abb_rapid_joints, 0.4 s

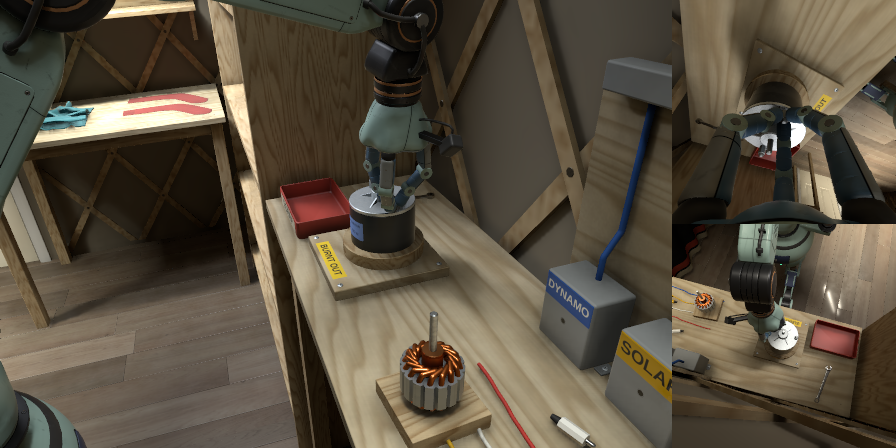R joints -9 19 78 5 71 -169, 520 105 127, -1 12 -99, -100 8 1, 5, tips 0 -10 146, 9 6 147, -9 5 146. Torso joints 151. Base. Camera 286 -496 442, 21 85 -48, 96 -27 -6
MoveAbsJ [-8.6,19.3,77.8,5.2,71.0,-168.7], vmax, fine, tool0;
g_MoveTo 5.0;
Set_thumb [0.0,-10.0,145.7];
Set_index [8.8,5.9,146.5];
Set_middle [-9.5,5.3,146.1];
Set_torso [150.6];
Set_base [0.0,0.0,0.0];

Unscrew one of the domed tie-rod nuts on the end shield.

MoveAbsJ [-8.6,19.1,77.6,5.2,71.4,-168.5], vmax, fine, tool0;
g_MoveTo 0.0;
Set_thumb [0.0,-7.8,144.7];
Set_index [4.9,2.5,144.4];
Set_middle [-4.7,3.1,143.9];
